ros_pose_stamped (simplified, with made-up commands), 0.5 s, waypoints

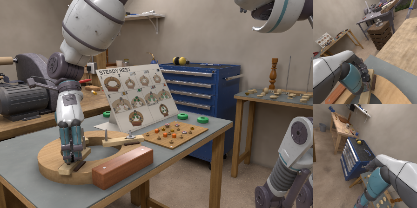R 600 53 573, 0 0 -100, 100 0 0, 119, tips 21 -14 152, 30 130 154, 6 130 155. L -250 868 80, 0 -1 -100, 91 41 0, 30, tips 21 -32 153, 34 -83 154, 9 -82 154. Base. Camera -887 663 373, 97 -5 -24, -5 -100 0
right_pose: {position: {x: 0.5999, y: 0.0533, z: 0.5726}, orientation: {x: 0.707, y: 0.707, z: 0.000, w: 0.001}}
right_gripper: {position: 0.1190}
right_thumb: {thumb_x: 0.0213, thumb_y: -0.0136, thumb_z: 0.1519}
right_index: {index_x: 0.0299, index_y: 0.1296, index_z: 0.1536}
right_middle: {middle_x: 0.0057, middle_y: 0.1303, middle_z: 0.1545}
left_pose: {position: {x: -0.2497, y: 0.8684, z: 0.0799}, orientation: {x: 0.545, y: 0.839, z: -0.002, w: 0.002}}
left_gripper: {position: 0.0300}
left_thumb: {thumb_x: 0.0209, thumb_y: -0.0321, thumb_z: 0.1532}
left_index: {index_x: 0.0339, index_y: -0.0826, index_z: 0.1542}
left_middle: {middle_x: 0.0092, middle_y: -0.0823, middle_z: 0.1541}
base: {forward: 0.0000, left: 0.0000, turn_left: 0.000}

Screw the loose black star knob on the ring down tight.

right_pose: {position: {x: 0.5989, y: 0.0534, z: 0.5730}, orientation: {x: 0.707, y: 0.707, z: 0.001, w: 0.001}}
left_pose: {position: {x: -0.2514, y: 0.8696, z: 0.0806}, orientation: {x: 0.889, y: 0.458, z: 0.001, w: -0.006}}
left_gripper: {position: 0.0150}
left_thumb: {thumb_x: 0.0237, thumb_y: -0.0551, thumb_z: 0.1462}
left_index: {index_x: 0.0328, index_y: -0.0735, index_z: 0.1512}
left_middle: {middle_x: 0.0089, middle_y: -0.0722, middle_z: 0.1503}
